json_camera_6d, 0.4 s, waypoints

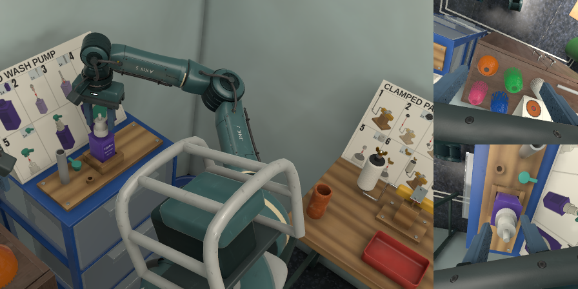R -288 -55 1186, -12 72 69, -97 -23 7, 44. L -385 99 756, -11 72 69, -48 57 -66, 110. Base. Camera 960, 11 -72 -69
{"right": {"position": [-0.288, -0.055, 1.186], "rotation": [-0.210, 0.657, -0.724, -0.971, -0.229, 0.073], "gripper": 0.044}, "left": {"position": [-0.385, 0.099, 0.756], "rotation": [0.869, 0.403, -0.285, -0.483, 0.570, -0.665], "gripper": 0.110}, "base": [0.000, 0.000, 0.000]}

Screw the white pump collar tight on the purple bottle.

{"right": {"position": [-0.289, -0.052, 1.188], "rotation": [0.439, 0.658, -0.612, -0.891, 0.230, -0.391], "gripper": 0.044}, "left": {"position": [-0.384, 0.100, 0.756], "rotation": [0.869, 0.404, -0.285, -0.483, 0.570, -0.665], "gripper": 0.110}, "base": [0.000, 0.000, 0.000]}
